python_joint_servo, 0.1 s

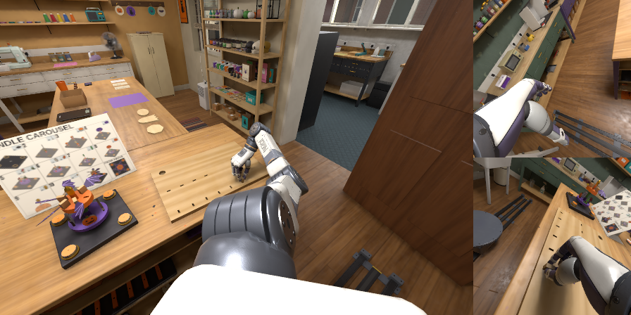R joints -28 50 70 54 80 -110 -97, 141 -701 41, -5 13 -99, 78 62 4, 1, tips 15 34 125, 16 56 126, 6 44 74, -10 40 66, -21 39 60. L joints 58 55 -31 112 58 -96 35, 555 313 301, 0 0 -100, -100 0 0, 96, tips 15 12 123, 21 -106 124, 4 -106 125, -13 -107 122, -28 -104 102. Torso joints 765. Base. Head -81 37. Camera 64 -85 631, 13 -78 -61, -99 -16 0
right.servo_j([-0.494, 0.878, 1.219, 0.949, 1.400, -1.921, -1.701])
right.gripper.move(0.001)
right.move_thumb(0.015, 0.034, 0.125)
right.move_index(0.016, 0.056, 0.126)
right.move_middle(0.006, 0.044, 0.074)
right.move_ring(-0.010, 0.040, 0.066)
right.move_little(-0.021, 0.039, 0.060)
left.servo_j([1.013, 0.968, -0.543, 1.949, 1.014, -1.683, 0.619])
left.gripper.move(0.096)
left.move_thumb(0.015, 0.012, 0.123)
left.move_index(0.021, -0.106, 0.124)
left.move_middle(0.004, -0.106, 0.125)
left.move_ring(-0.013, -0.107, 0.122)
left.move_little(-0.028, -0.104, 0.102)
torso.move(0.765)
base.move(0.000, 0.000, 0.000)
head.move(-1.408, 0.651)

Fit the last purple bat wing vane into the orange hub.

right.servo_j([-0.493, 0.879, 1.218, 0.947, 1.399, -1.921, -1.703])
right.gripper.move(0.000)
right.move_thumb(0.016, 0.042, 0.122)
right.move_index(0.018, 0.047, 0.122)
right.move_middle(0.006, 0.044, 0.071)
right.move_ring(-0.010, 0.040, 0.064)
right.move_little(-0.021, 0.040, 0.058)
left.servo_j([1.014, 0.967, -0.544, 1.949, 1.013, -1.684, 0.620])
head.move(-1.406, 0.652)
